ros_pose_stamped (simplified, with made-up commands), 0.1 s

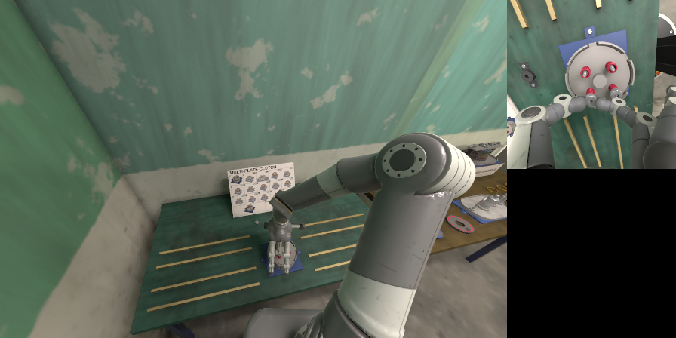R 439 62 96, 0 0 -100, -100 3 0, 13, tips 0 -20 158, 30 124 157, 0 16 160, -30 125 157. Base. Camera 26 158 865, 78 2 -63, 3 -100 0
pose: {position: {x: 0.4392, y: 0.0618, z: 0.0965}, orientation: {x: -0.696, y: 0.718, z: 0.000, w: 0.001}}
gripper: {position: 0.0130}
thumb: {thumb_x: 0.0000, thumb_y: -0.0203, thumb_z: 0.1583}
index: {index_x: 0.0303, index_y: 0.1244, index_z: 0.1571}
middle: {middle_x: 0.0000, middle_y: 0.0160, middle_z: 0.1603}
ring: {ring_x: -0.0303, ring_y: 0.1248, ring_z: 0.1568}
base: {forward: 0.0000, left: 0.0000, turn_left: 0.000}

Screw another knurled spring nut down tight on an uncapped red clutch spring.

pose: {position: {x: 0.4392, y: 0.0628, z: 0.0964}, orientation: {x: -0.524, y: 0.852, z: 0.000, w: 0.001}}
gripper: {position: 0.0000}
thumb: {thumb_x: 0.0000, thumb_y: -0.0173, thumb_z: 0.1553}
index: {index_x: 0.0303, index_y: 0.1214, index_z: 0.1601}
middle: {middle_x: 0.0000, middle_y: 0.0100, middle_z: 0.1563}
ring: {ring_x: -0.0303, ring_y: 0.1218, ring_z: 0.1598}
